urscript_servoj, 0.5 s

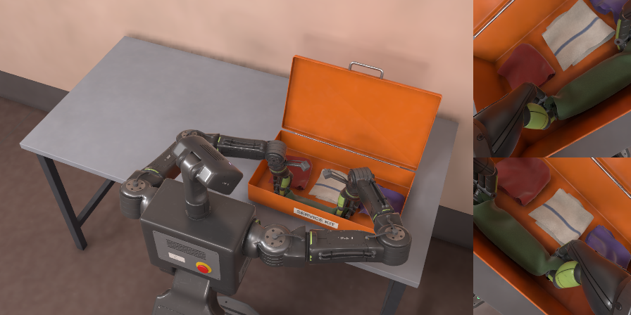R joints 99 72 -109 107 92 -69 29, 397 -334 29, -50 7 -86, 86 12 -49, 0, tips 21 45 121, 21 62 125, 5 48 126, -12 49 122, -28 83 110. L joints 78 0 -84 83 70 -89 79, 405 -124 29, -49 -4 -87, -87 8 49, 0, tips 19 -47 122, 17 -61 127, 4 -42 122, -12 -47 121, -28 -85 110. Torso joints 336. Base. Camera -748 -467 1562, 61 27 -74, 39 -92 -2
servoj([1.7260, 1.2639, -1.9037, 1.8620, 1.6029, -1.2095, 0.5141]) # right
rq_move(255) # right
set_thumb([0.021, 0.045, 0.121]) # right
set_index([0.021, 0.062, 0.125]) # right
set_middle([0.005, 0.048, 0.126]) # right
set_ring([-0.012, 0.049, 0.122]) # right
set_little([-0.028, 0.083, 0.110]) # right
servoj([1.3586, -0.0045, -1.4587, 1.4522, 1.2289, -1.5495, 1.3856]) # left
rq_move(255) # left
set_thumb([0.019, -0.047, 0.122]) # left
set_index([0.017, -0.061, 0.127]) # left
set_middle([0.004, -0.042, 0.122]) # left
set_ring([-0.012, -0.047, 0.121]) # left
set_little([-0.028, -0.085, 0.110]) # left
set_torso([0.336])
set_base([0.000, 0.000, 0.0000])

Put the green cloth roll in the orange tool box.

servoj([1.7758, 1.2703, -1.9618, 1.8846, 1.6140, -1.1931, 0.5190]) # right
set_thumb([0.020, 0.072, 0.106]) # right
set_index([0.020, 0.044, 0.118]) # right
set_middle([0.005, 0.036, 0.119]) # right
servoj([1.3678, -0.0075, -1.4775, 1.4670, 1.2420, -1.5380, 1.4067]) # left
rq_move(254) # left
set_thumb([0.021, -0.076, 0.105]) # left
set_index([0.020, -0.034, 0.115]) # left
set_middle([0.005, -0.038, 0.119]) # left
set_base([0.000, 0.000, -0.0002])
